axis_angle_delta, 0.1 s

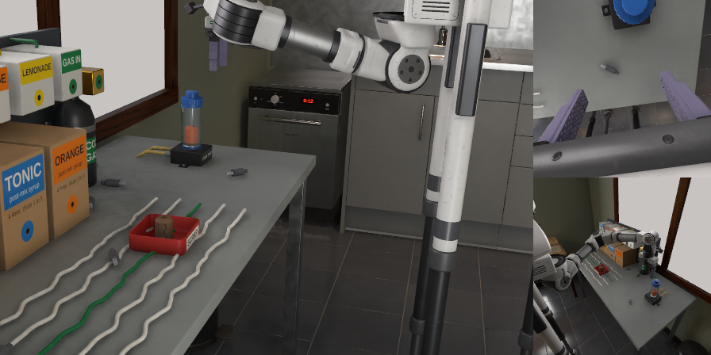R 685 -211 276, 0 0 -100, -2 -100 0, 85. Base. Camera 270 1542 547, 15 -94 -30, -98 -17 4

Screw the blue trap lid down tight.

done
